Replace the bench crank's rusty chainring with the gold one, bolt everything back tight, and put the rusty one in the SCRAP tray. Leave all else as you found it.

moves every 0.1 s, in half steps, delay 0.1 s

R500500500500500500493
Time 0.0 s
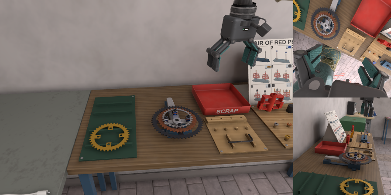C533 R563567395499600501596500527112e672525347

R496504499500512500500
R489510498500530500476
R481518496500554500500
R474528495500580500476
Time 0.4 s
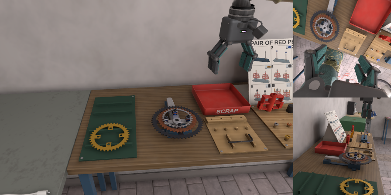C533 R561569395499600501599501511088e671524346

R470534494500596500500
R466536493500604498474e455450469
R465538491500610498500e445444465
R466536493502610500474e445446463
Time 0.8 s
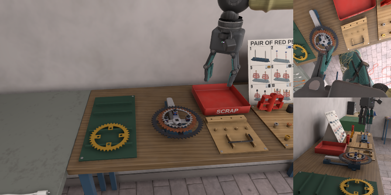C533 R555577394500600500581500441051e664516342

R466538495502610500500e441448461
R466538493500608500476e432448461
R466538493500610500500e426448459
R466536493502610500494e419450454
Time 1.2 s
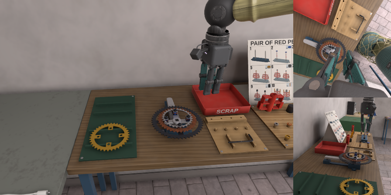C533 R547585393500600500511500401015e650504334

R466538493502610500500e410454452
R466538495502610500500e403456449
R466536495502608500500e397460448
R466538493502608500500e391468448
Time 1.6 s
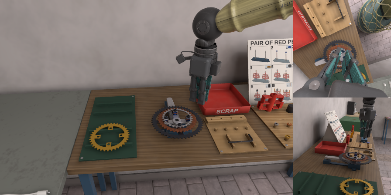C533 R540594391500600500434500425015e630494323

R468536493502606500500e409482464
R470534494500600500500e445496493
R472534496500596500500e468506513
R471536496502594500500e473508518
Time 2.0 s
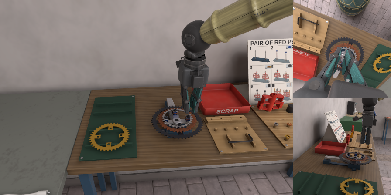C533 R533602390500600500400500494015e611489317

R468532495502594500500e473508518
R470532492500596500500e473508516
R472532496500592500500e475510518
R477524497502572500500e490512522
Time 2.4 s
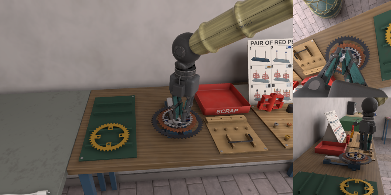C533 R526610389500600500421500561015e605491320

R485516497502548500500e505512525
R496508499500524500500e508508517
hold
hold
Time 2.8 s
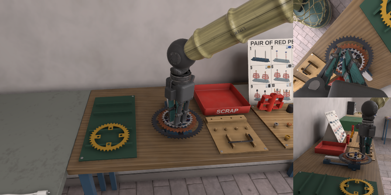C533 R524613389500600500443500582015e604493325

hold
R498510498e504504511
R495520497e508510521
R495526497e507512525
